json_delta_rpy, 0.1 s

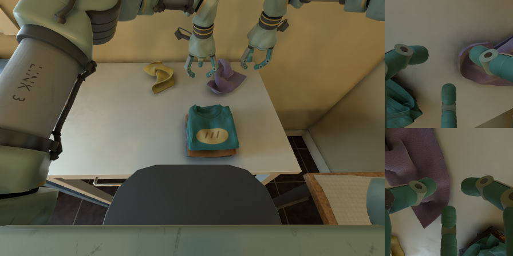R 650 -229 941, 18 0 -98, -98 1 -18, 31, tips 0 -24 146, 20 12 146, -20 12 146. L 626 -33 927, 18 0 -98, 98 1 18, 50, tips 0 33 146, 28 -16 146, -28 -16 147. Base. Head 0 54. Camera 100 -2 1286, 58 0 -82, 0 -100 0

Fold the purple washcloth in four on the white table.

{"right": {"position": {"x": -0.1, "y": 0.4, "z": -0.2}}, "left": {"position": {"x": 0.4, "y": -0.3, "z": -0.4}}}
